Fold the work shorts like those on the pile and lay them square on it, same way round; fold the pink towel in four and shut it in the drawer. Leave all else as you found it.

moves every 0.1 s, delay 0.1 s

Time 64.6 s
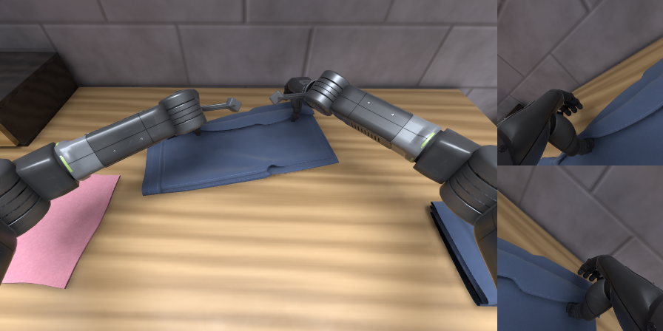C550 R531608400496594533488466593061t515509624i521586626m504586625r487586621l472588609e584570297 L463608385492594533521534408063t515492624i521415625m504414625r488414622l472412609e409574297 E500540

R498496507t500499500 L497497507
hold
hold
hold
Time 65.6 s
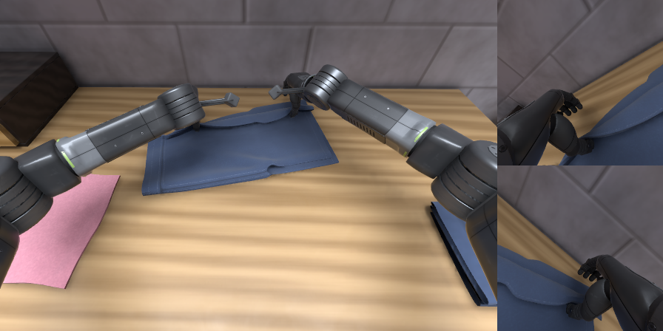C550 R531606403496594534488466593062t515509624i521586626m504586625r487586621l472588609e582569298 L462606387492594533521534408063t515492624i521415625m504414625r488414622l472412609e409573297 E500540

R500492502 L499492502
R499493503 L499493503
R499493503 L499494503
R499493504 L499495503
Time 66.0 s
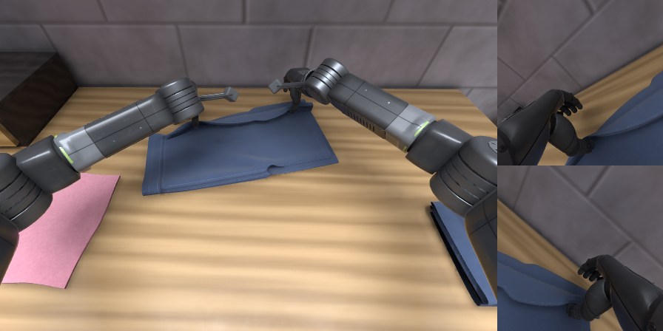C550 R531604404495594534488466593062t515509624i521586626m504586625r487586621l472588609e581567299 L462604389492594533521534408063t515492624i521415625m504414625r488414622l472412609e410572298 E500540

R499493505 L499495504
R498494506 L499496505
R499495505 L499497504
hold
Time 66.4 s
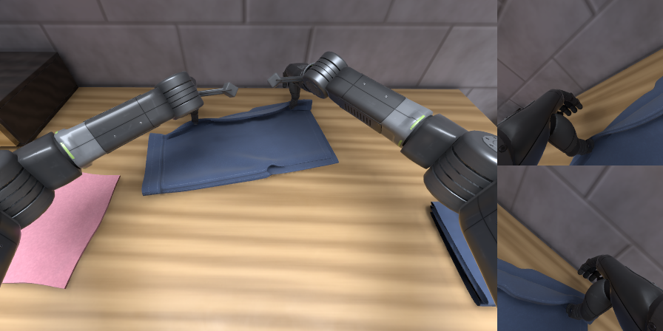C550 R530602407496594534488466593062t515509624i521586626m504586625r487586621l472588609e578566300 L461603391492594533521534408063t515492624i521415625m504414625r488414622l472412609e411572298 E500540

hold
hold
L500498499
hold
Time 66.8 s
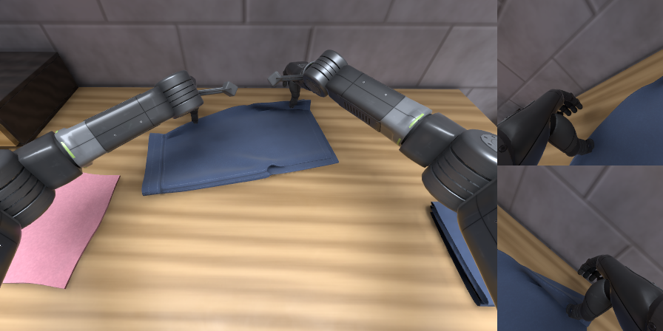C550 R530602407496594534488466593062t515509624i521586626m504586625r487586621l472588609e578566300 L461603391492594533521534408063t515492624i521415625m504414625r488414622l472412609e411571298 E500540

hold
hold
hold
hold
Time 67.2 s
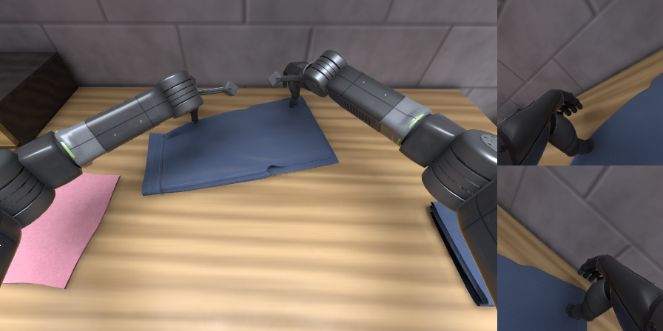C550 R530602407495594534488466593062t515509624i521586626m504586625r487586621l472588609e578566300 L461603391492594533521534408063t515492624i521415625m504414625r488414622l472412609e411571298 E500540

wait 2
R495496494500496499500 L498496498500502500500
R489494490500492498500e503495500 L495494498499505500500
R485492487499490498500 L493491498499507501500
R484492485499489498500 L492492497498508501500
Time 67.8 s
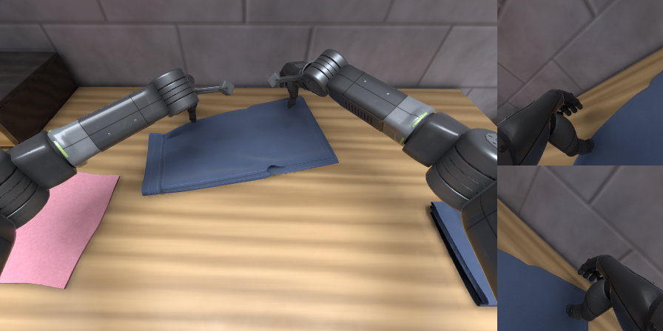C550 R527600404495594533479467592062t515509624i521586626m504586625r487586621l472588609e579565300 L460601390493594533516533407063t515492624i521415625m504414625r488414622l472412609e408570297 E500540

R483492484499488498500 L492492497498508501500
R481493483499487498500 L492493497497509501500e488491496
R479493481498486498500 L491493497497510501500
R478493480498485497500 L490493497497510501500
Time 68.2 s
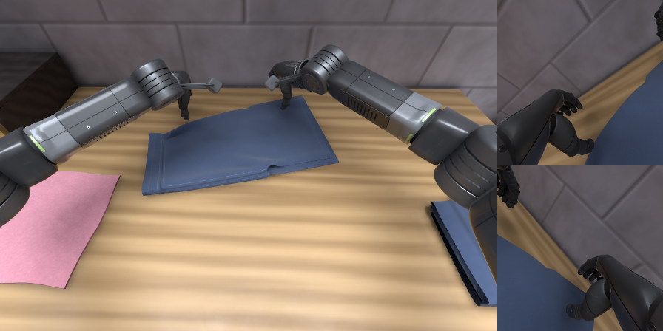C550 R519598397492595530463469587062t515509624i521586626m504586625r487586621l472588609e581563300 L456599390496595530503530405063t515492624i521415625m504414625r488414622l473412609e403567295 E500540

R477493479498484497500 L490493497497511501500
R476493478498483497500 L489493497497512501500
R475494477498482497500 L489494497497512501500
R473494476498481497500e493495502 L488494496497512501500
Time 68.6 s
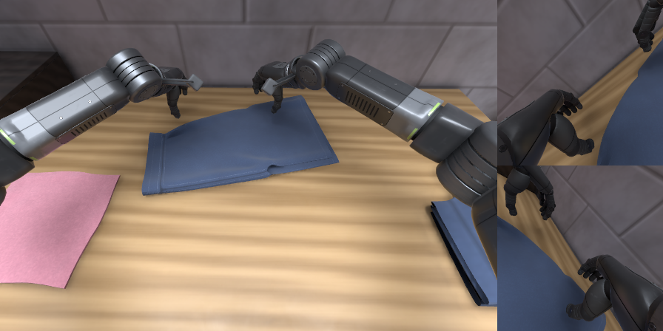C550 R509596389490596525442474577062t515509624i521586626m504586625r487586621l472588609e581562300 L452596389499596526488526404063t515492624i521415625m504414625r488414622l473412609e398565293 E500540

R472495476498481497500 L489494496497513501500
R472495475498480496500 L488494496497513502500
R472497475498480496500 L488496496496514502500
R472497475498480496500 L487496497496514502500
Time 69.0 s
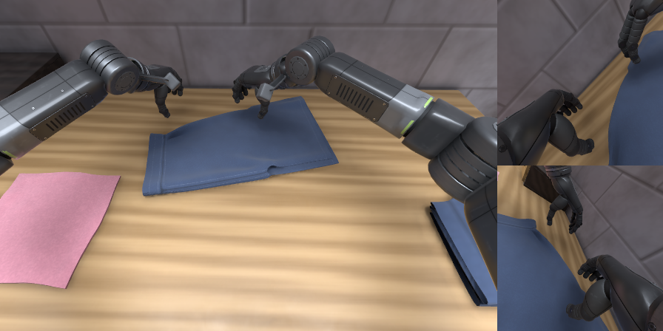C549 R498595380489597520422479559062t515509624i521586626m504586625r487586621l472588609e577561302 L448595388500598522470521407063t515492624i521415625m504414625r488414622l473412609e394563291 E500540

R471497474498480497500 L487496497496514501500
R470497473498479497500 L488497496497514501500
R470498474498479496500 L488497496497514502500
R471498474498480496500 L488498496497514502500
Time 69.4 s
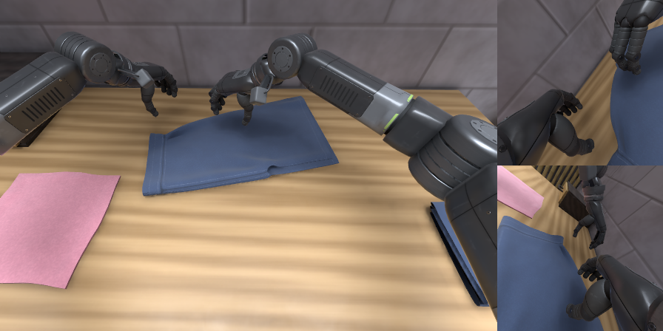C549 R485594370489598514407485534062t515509624i521586626m504586625r487586621l472588609e569562303 L442595386502599517452516414063t515492624i521415625m504414625r488414622l473412609e393562290 E500540

R472499475497480496500 L489498497496514502500
R472499475497480497500 L489499496496514502500
R472500475498481497500e470496503 L490499496497514501500
R473501476498482497500 L489500496497513501500
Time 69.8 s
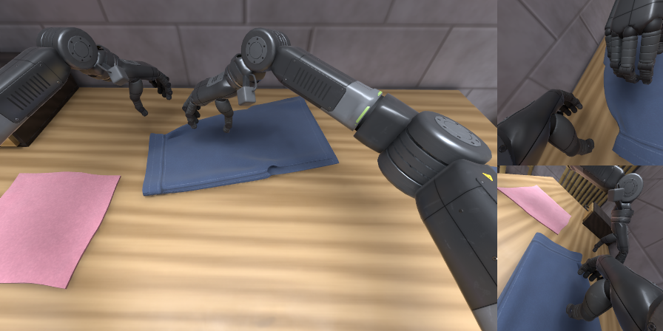C549 R474595360491599508401490508062t515509624i521586626m504586625r487586621l472588609e558561305 L437595385503599511436510424063t515492624i521415625m504414625r488414622l473412609e394562290 E500540

R475501477499482496500 L490501497497512502500
R475501477498482497500e466493499 L491501497497512502500
R477501478498483497500e468489498 L491502497497511502500
R478502480498485497500e468488497 L492501497497510502500
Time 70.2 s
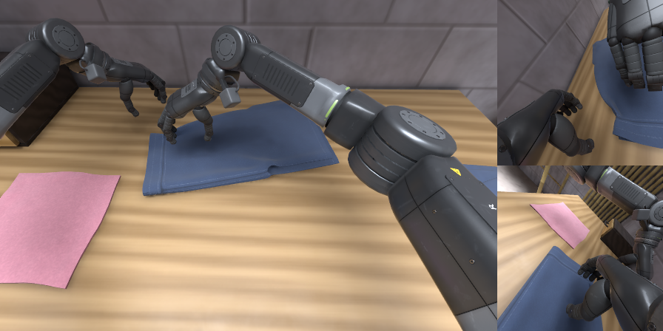C549 R464596351494600504401495484062t515509624i521586626m504586625r487586621l472588609e546558305 L433596384502600507424506436063t515492624i521415625m504414625r488414622l473412609e397561293 E500540

R479503481499486497500e467490495 L492502497497510502500
R481503482499487498500e467490495 L492502497497510501500
R482502483499487498500e467491491 L493503497498509501500
R484503484499488498500 L494504497498508501500
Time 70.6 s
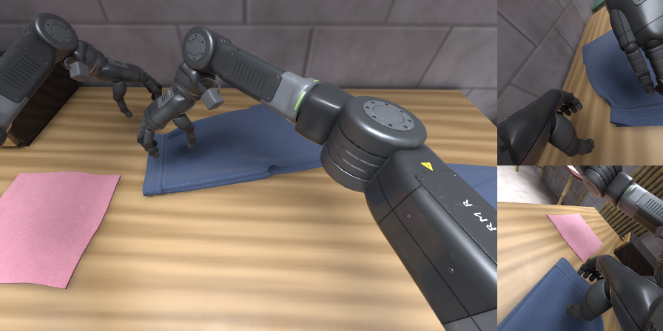C550 R455597344498600501406498465062t515509624i521586626m504586625r487586621l472588609e534554303 L430597383501600502415502447063t515492624i521415625m504414625r488414622l473412609e402560296 E500540

R486503485499490498500 L495503497498507501500
R488503487499491498500 L496503497498506501500
R493502491
hold
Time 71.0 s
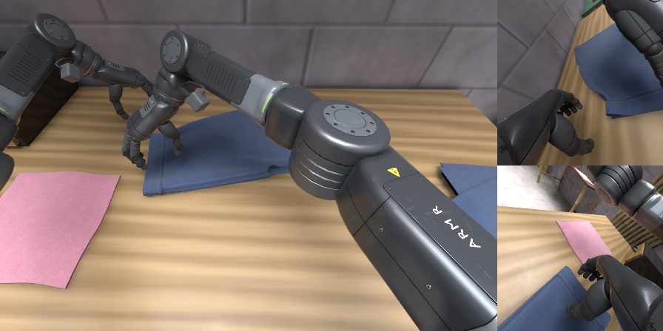C550 R450599340500600499411500454062t515509624i521586626m504586625r487586621l472588609e524553299 L428599383501600500411501454063t515492624i521415625m504414625r488414622l473412609e406558298 E500540

hold
hold
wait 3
R502499498
hold
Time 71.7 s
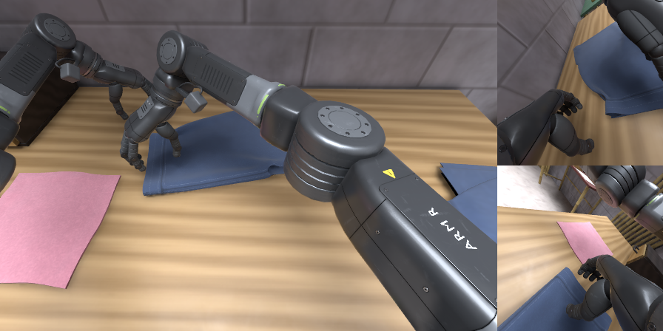C550 R450599340500600500411500454062t515509624i521586626m504586625r487586621l472588609e524553300 L428599383500600500411500453063t515492624i521415625m504414625r488414622l473412609e406558298 E500540

hold
hold
B500500499
R502498498 B501497490
B502492474
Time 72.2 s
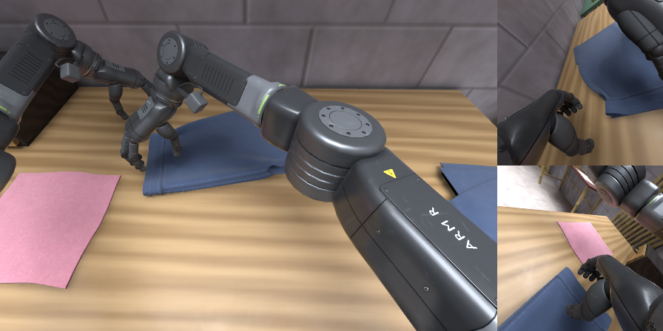C549 R450599340500600500411500454062t515509624i521586626m504586625r487586621l472588609e525553300 L428599383500600500412500453063t515492624i521415625m504414625r488414622l473412609e407558299 E500540

B503487456
L505498499 B503483442
B503481434
B503481435
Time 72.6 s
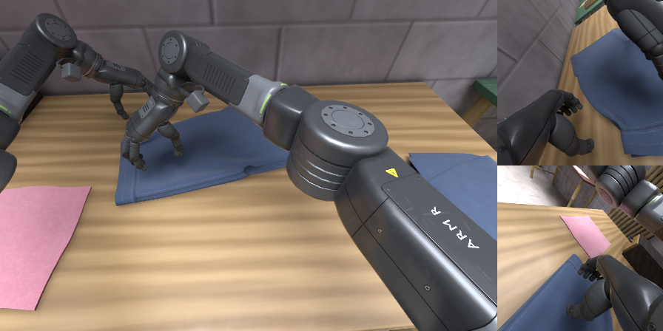C550 R451599340500600500411500454062t515509624i521586626m504586625r487586621l472588609e528553299 L428599383500600500411500454063t515492624i521415625m504414625r488414622l473412609e410558300 E500540

B503483440
B503487453
B502492469
hold
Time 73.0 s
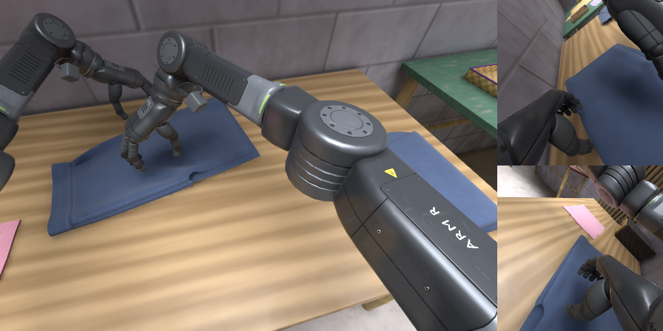C550 R450599340500600500411500454062t515509624i521586626m504586625r487586621l472588609e524553299 L427599383500600500411500454063t515492624i521415625m504414625r488414622l473412609e406558298 E500540

hold
hold
hold
hold
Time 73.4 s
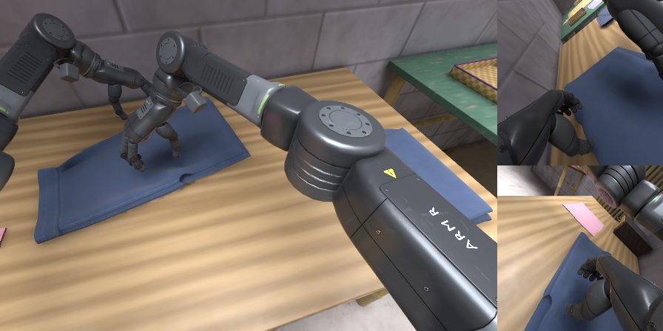C549 R450599340500600500411500454062t515509624i521586626m504586625r487586621l472588609e525553300 L427599383500600500412500453063t515492624i521415625m504414625r488414622l473412609e406558298 E500540

hold
hold
hold
hold
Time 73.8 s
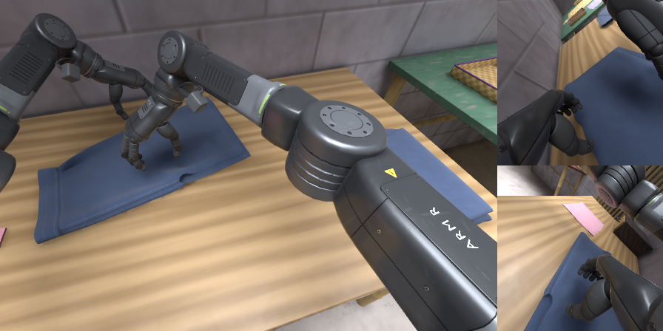C550 R450599340500600500411500454062t515509624i521586626m504586625r487586621l472588609e524553300 L428599383500600500411500453063t515492624i521415625m504414625r488414622l473412609e406558298 E500540

E509500
E525500
E538500
E535500
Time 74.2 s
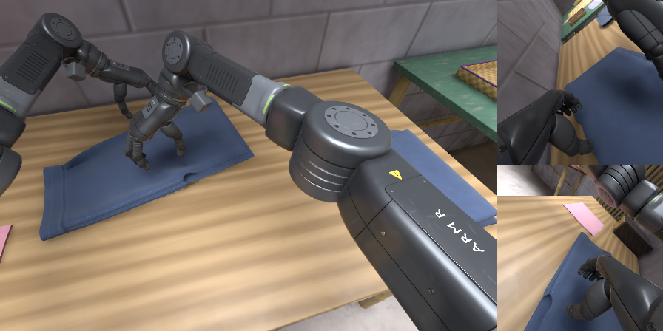C549 R456599342500600500409500459062t515509624i521586626m504586625r487586621l472588609e528553298 L436599386500600500409500458063t515492624i521415625m504414625r488414622l473412609e409558302 E503540

hold
hold
hold
hold
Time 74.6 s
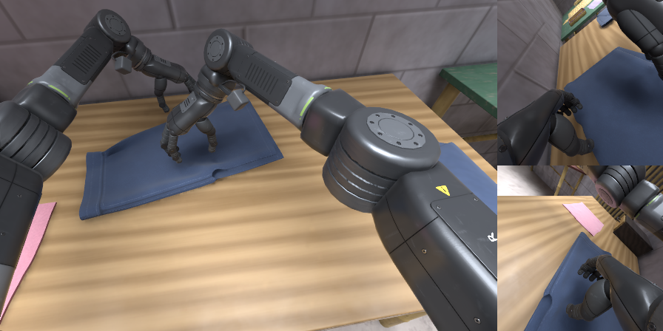C549 R467599346500600500405500468062t515509624i521586626m504586625r487586621l472588609e535553295 L451599392500600500406500467063t515492624i521415625m504414625r488414622l473412609e417558311 E509540

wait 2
R502503498t500498500i500501500m500501500r500502500l500502500 L502503498t500501500i500499500m500499500r500499500l500499500
R502508498i500502500 L502508498t500502500i500498500m500498500r500497500l500498500
R502513498t500498500 L502513498
R502515498 L502514498l500499500
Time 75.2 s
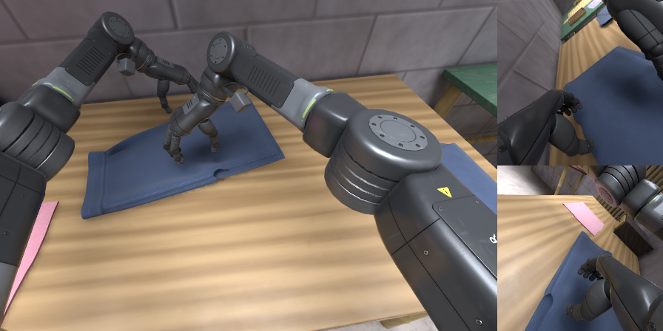C549 R468601346500600500405500468065t515507624i521587626m504587625r487587621l472589609e535555295 L452601392500600500406500467065t515493624i521413625m504413625r488413622l472411609e417560311 E509540

R502516498 L502515498
R503515498 L502515498
R502513498 L502514498
R502510498 L501510498500501500500
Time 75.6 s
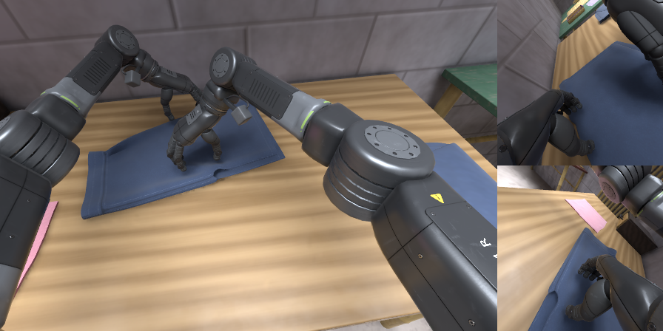C549 R468608346500600500405500468065t515507624i521587626m504587625r487588621l473588610e536559295 L452608392500600500406500467066t515494624i521413625m504413625r488412622l472410609e418563311 E509540

R501506497 L501505498
hold
hold
hold
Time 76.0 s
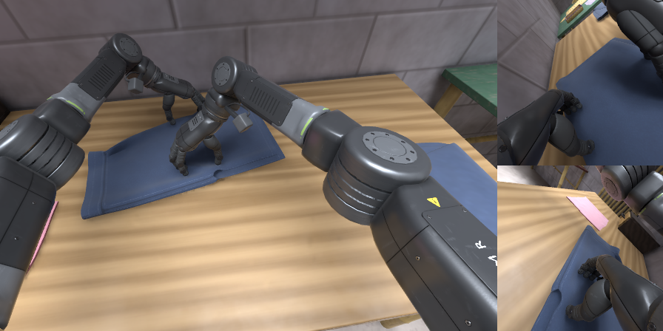C549 R468610346500600500405500468065t515507624i521587626m504587625r487588621l473588610e536560295 L453610392500600500405500468066t515494624i521413625m504413625r488412622l472410609e419564311 E509540

R501501498 L501501498
R501503498 L501503498
R501505498 L501504498
R501504498 L501504499
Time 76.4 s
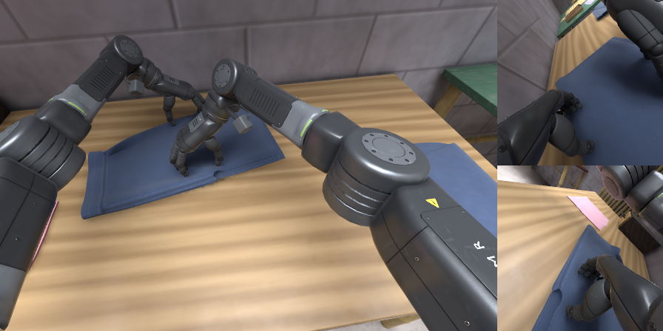C549 R468612346500600500405500468065t515507624i521587626m504587625r487588621l473588610e535561295 L453612392500600500405500468066t515494624i521413625m504413625r488412622l472410609e419565311 E509540

R501505498 L501504499
R501505498 L501504498
Rt500499500m500501501
L500503499i500499500
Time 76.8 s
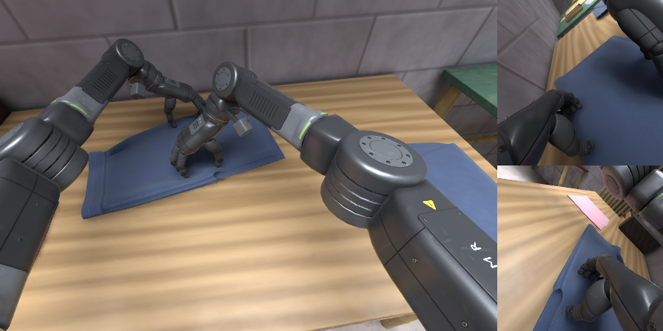C549 R468613346500600500405500468066t515506624i521587626m504586625r487588621l473588610e535562295 L453613392501600500405501468066t515494624i521413625m504413625r488412622l472410609e419565311 E509540

Rm500502501 L500503499500500501500
hold
Ri500501499
Rm501503500
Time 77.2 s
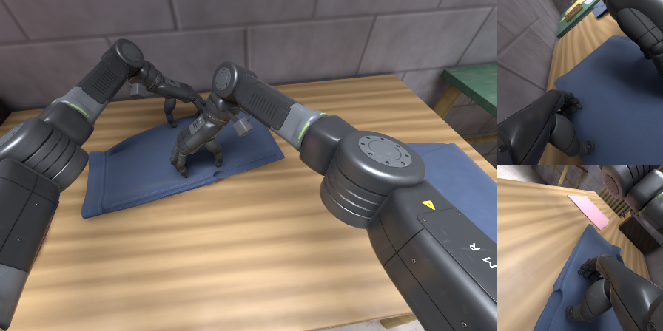C549 R468613346500600500405499468066t515506624i521587625m504586625r487588621l473588610e535562295 L453613392500600500405501468067t515494624i521413625m504413625r488412622l472410609e419565312 E509540

R502504499500500500500t500505500i500496500m500495500r500495500l500498500 L500503499500500500500t500494500i500505500m500505500r500505500l500505500
R502503499500500501500i500494500l500498500 L500503499500500499500
Rr500495500l500499499 Li500505500r500505500l500505500
Rt500505500i500494500m500495500r500495500l499502499 Lt500494500i500505500m500505500r500505500l500505500
Rt500505500i500494500m500495500r500495500l499503498 Li500505500m500505500r500505500l500505500
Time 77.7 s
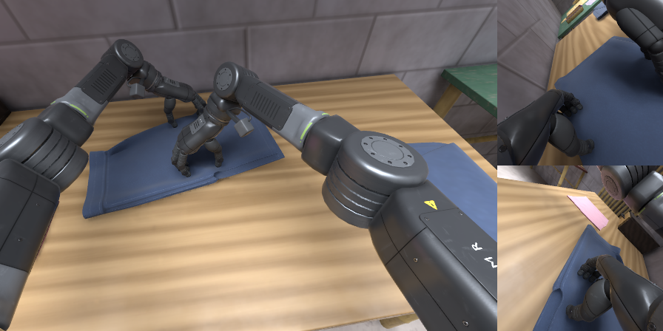C549 R468613346499600500405499468060t515507624i521582625m504583625r487582621l474583611e535562295 L453613392502600501405502468061t515492624i521417625m504417625r488418622l472417609e419565312 E509540

Rr500495500l499504498 Lt500494500i500505500r500505500l500505500
Rt500506500i500495500m500495500r500495500l499508498 Lt500494500i500505500m500505500r500505500l500505500
Ri500495500m500495500r500495500 Lt500494500i500505500m500505500r500505500l500505500
Rt500506500m500495500r500495500 Lt500494500i500505500r500505500l500505500
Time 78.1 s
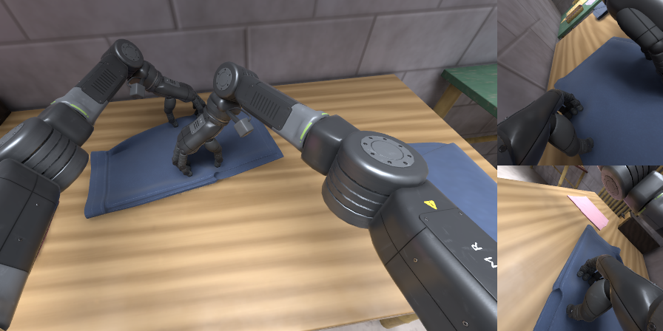C549 R468613346499600500405499468054t515509624i521578625m504578625r487575622l473588610e535562295 L453613392502600501405502468053t515490624i521421625m504421625r488424622l472424609e419565312 E509540

Rt500506500i500496500m500495500r500495500 Li500505500m500505500r500505500l500505500
Ri500495500m500495500r500495500 Lt500494500i500505500m500505500r500505500l500505500
Rt501506500m500495500r500495500 Lt500494500i500505500m500505500r500505500l500505500
Ri500495500m500495500r500495500 Li500505500m500505500r500505500l500505500
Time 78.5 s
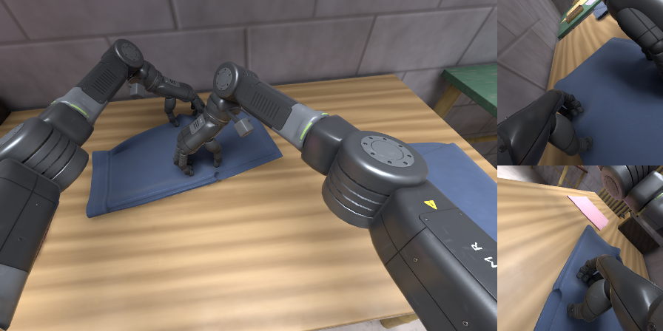C549 R468613346499600500405499468048t514511624i521574625m504574625r487569622l472590609e535562295 L453613392502600501405502468046t515487624i521425626m504426625r488430622l472430609e419565312 E509540

Rt501506500i500495500m500495500r500495500 Lt500494500i500505500m500505500r500505500l500505500
Rt500506500i500495500m500495500r500495500 Lt500494500i500506500m500505500r500505500l500505500
Rt500506500i500495500m500495500r500495500 Lt500494500i500506500m500505500r500505500l500505500
Rt500506500i500495500m500495500r500495500 Lt500494500i500506500m500505500r500505500l500505500
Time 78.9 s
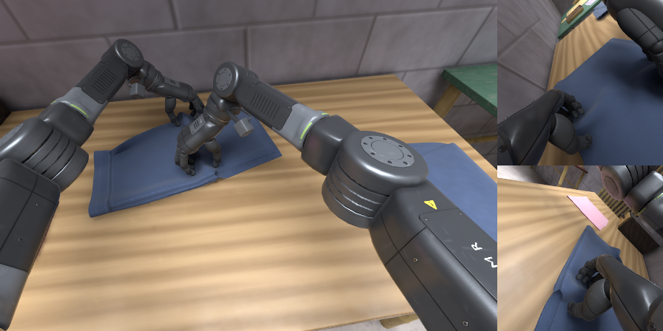C549 R468613346499600500405499468041t514513624i521570626m504569625r488563622l472590609e535562295 L453613392502600501405502468038t515484624i521430626m504431625r488437622l472436609e419565312 E509540

Rt501506500i500495500m500495500r500495500 Lt500494500i500507500m500505500r500505500l500505500
Rt501506500i500494500m500494500r500495500 Lt500494500i500507499m500505500r500506500l500505500
Rt501506500i500494500m500494500r500495500 Lt500493500i500507499m500505500r500506500l501506500
Rt500506500i500494500m500494500r500495500 Lt500493500i500507499m500505500r500506500l501506500
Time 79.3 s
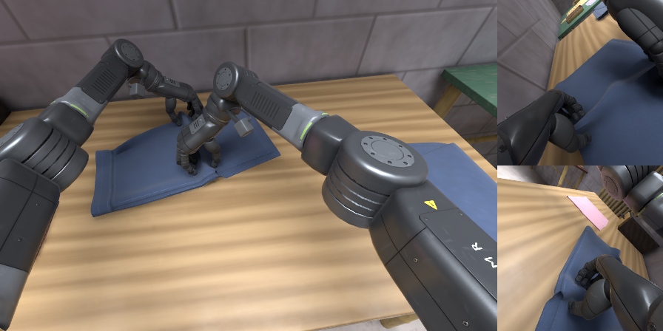C549 R468613346498600500405499468033t515516624i521565626m504564626r488557622l472590609e535562295 L453613392502600501405502468028t515480625i521436626m504437625r488443622l472443609e419565312 E509540

Rt500506500i500493500m500494500r500495500 Lt500493500m500505500r500506500l500506500
Rt500507500i500493500m500494500r500494500 Lt500492500i500505500m500505500r500506500l500505500
Rt501507500i500492499m500493499r500494500 Lt500492500i500505500m500505500r500506500l500505500
Rt501507500i500491499m500493499r500494500 Lt500491500i500505500m500505500
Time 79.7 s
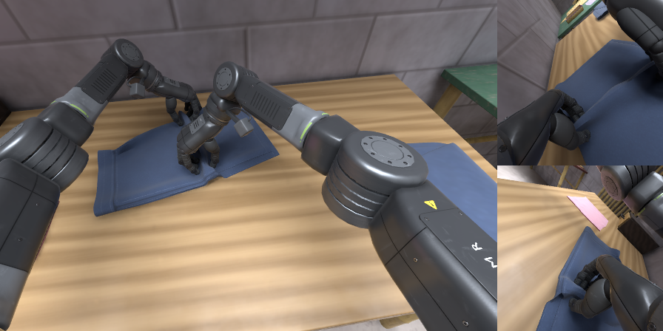C549 R468612346498600500405498468023t514520625i521558626m503558626r487551622l472590609e535562295 L453613392501600501405502468017t515474625i521441626m504442626r488451622l472450610e419565312 E509540

Rt501508499i500492499m500493499 Lt500491500i500506500m500506500
Rt501503499m501494499 Lt500495499i500507500m500506500
Ri500498499m501494500 Li500507499m500506499
Rm500494500r500499499 Li500509498m500507499
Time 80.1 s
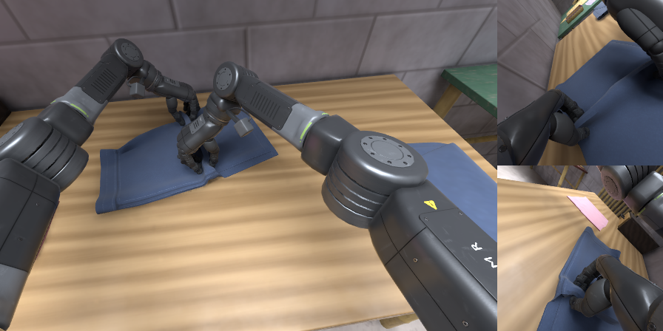C549 R468612346498600500405498468016t515521624i521554626m504552626r487548622l472590609e535562295 L453613392502600501405502468010t515472625i521446627m504448626r488453622l472452609e419565312 E509540

Rt500503500i500498499m500497500 Lt501484496i499508497m501503498
Rt502520496i499488496m500496497l500499500 Lt503468489i498515493m501506496
Rt504536488i498481492m501492495 L499504498t506455479i497522489m501510494
Rt505544480i498476488m501489493l500498501 Lt506454476i497524487m501511493
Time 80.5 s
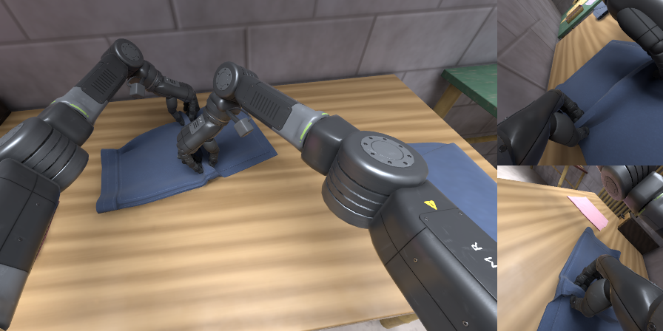C549 R468613346498600500405499468005t515529624i521549625m504549625r487547621l472589609e536562295 L453613392501600500405502468004t515468625i521448626m504449625r488453622l472452609e419565312 E509540

Ri497478489m501489494l500497501
Rt505538482m501488494 Li497525487m501512493
Ri497477488m499488494l501499500 Lr500501499
Rt505540481i497476487m500486494l501500500
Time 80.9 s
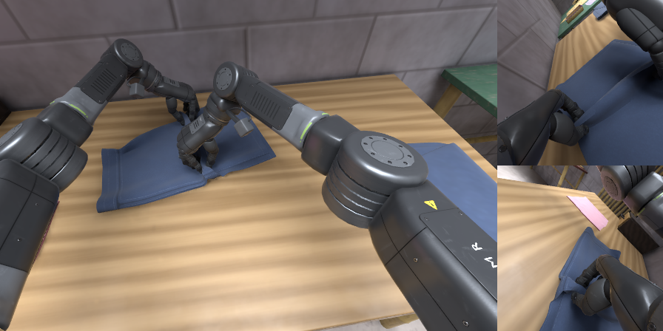C549 R468612346498600500405498468003t515530623i521548625m503548625r487548622l472586610e536562295 L453613392502600501405502468004t515467624i522448626m505448625r487452622l472452609e419565311 E509540

Rt505541480 Lt506456476i497526487m500514493
Rl500499500
Rl500499500 L501503499
R503503499 Lm496513493
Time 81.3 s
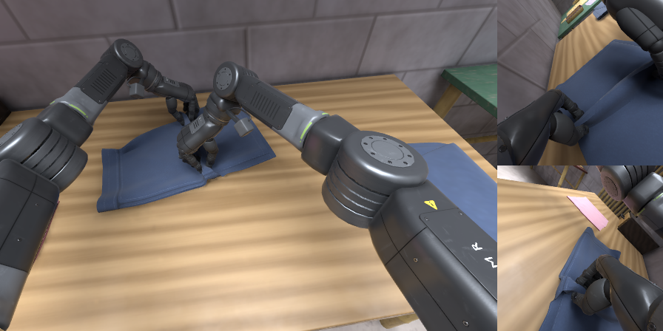C549 R468612346498600500405498468003t515530624i521548625m503548625r487548622l472586610e536562295 L453613392502600501405502468004t515467625i521448626m509448625r487452622l472452609e419565311 E509540

L501502499
R503502499l500499500 L501501499
hold
L501500498
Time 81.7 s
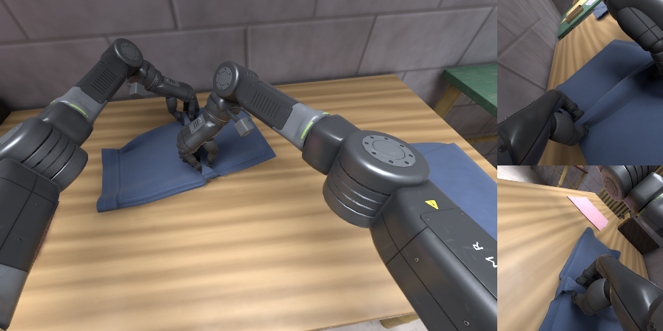C549 R468612346498600500405499468002t515531624i521549625m502548626r487548622l472585610e536562295 L453613392502600500405502468004t515467625i521448626m507448626r487452622l472452609e419565311 E509540

R502501499
L500499499
hold
R503501499t506541479
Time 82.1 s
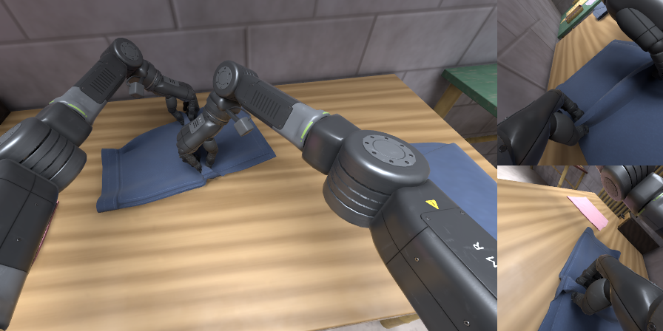C549 R468612346498600500405499468002t515531624i521549625m502548626r487548622l472585610e536561295 L453612392501600500405501468004t515467625i521448626m507448626r487452622l472452609e419565311 E509540

hold
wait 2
R503495498 L501494497
R503489497 L501488496
R503485496m503487492 L502483496m498514493
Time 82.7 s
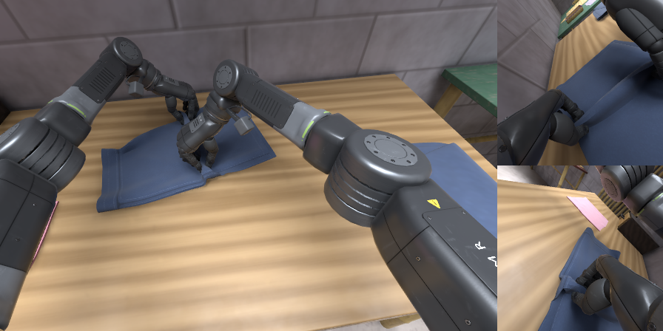C549 R468610345499600500405499468002t515531624i521549625m502548626r487548622l472585610e537561295 L453611391501600500405501468004t515467625i521448626m507448626r487452622l472452609e418565310 E509540

R502484496 L502483496
R502483496 L502483496
R501483496t505541479 L501484496
R502484496e501490501 L501483496
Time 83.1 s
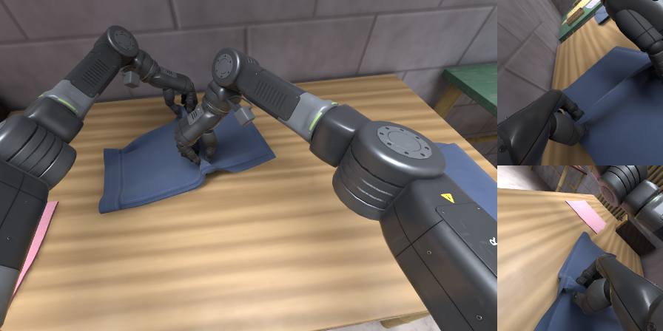C549 R468604345499600500405499468002t515531624i521549625m504548626r487548622l472585610e539558296 L453604390501600500405501468004t515467625i521448626m506448626r487452622l472452609e416563310 E509540

R502484496e501489501 L501483496
R502483496 L501483496
R502484495 L502484496
R501484496 L502484497
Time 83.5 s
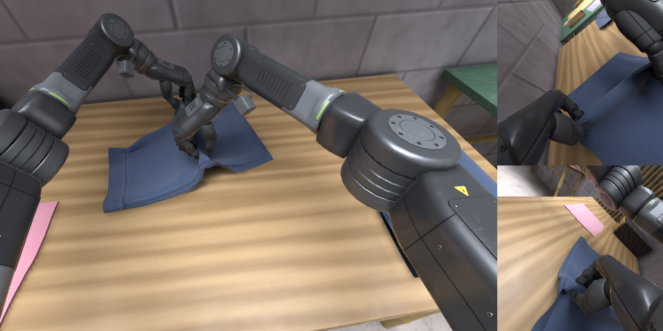C549 R469598344499600500405499468002t515531624i521549625m504548626r487548622l472585610e541554296 L453598390501600500405501468004t515467624i521448626m506448626r487452622l472452609e414560310 E509540

R502484496 L502483497
R502484496 L501483496
R502485496 L501484496t506456476
R501490497 L501490497e500493500
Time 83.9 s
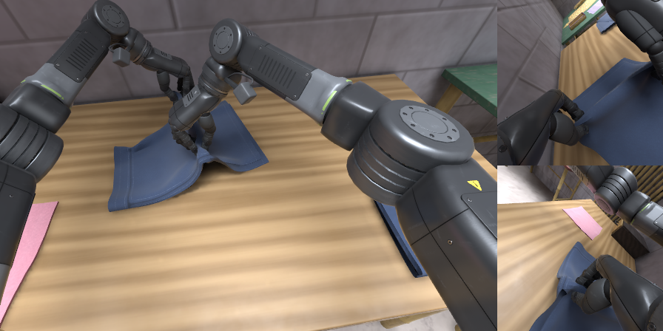C549 R469592343499600500405499468002t515531624i521549625m504548626r487548622l472585610e542551296 L453592389501600500405501468004t515466624i521448626m506448626r487452622l472452609e414558310 E509540

R501495498
hold
hold
hold
Li497527486
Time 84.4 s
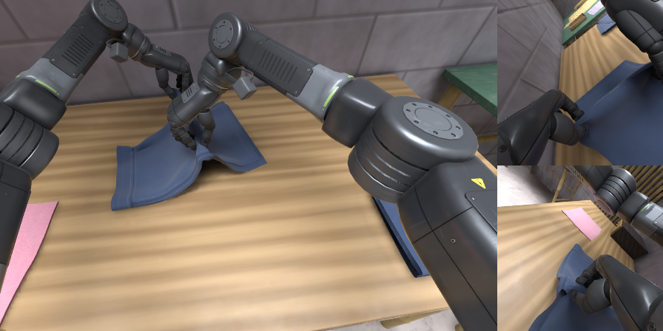C549 R469591343499600500405499468002t515531624i521549625m504548626r487548622l472585610e542551296 L453592389501600500405501468004t516466624i521448626m506448626r487452622l472452609e413557310 E509540

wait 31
R502496496 L503496496
R504493493e507494501 L505493493
R505491490500501500500e513491501 L506491490500501500500
R505491488500502500500e515491501 L507491489
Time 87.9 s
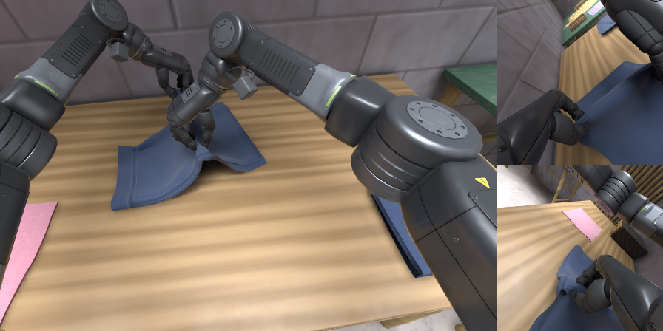C549 R470590341499600500405499468002t515531624i521549625m504548626r487548622l472585610e546549296 L454590387501600500405501468004t516466624i521448626m506448626r487452622l472452609e411557309 E509540

R506490487e516494500 L508490488500502500500
R506489487500502500500e516494500 L508489488
R506488486 L509488487500502500500
R507488485500502500500 L509487486500502500500
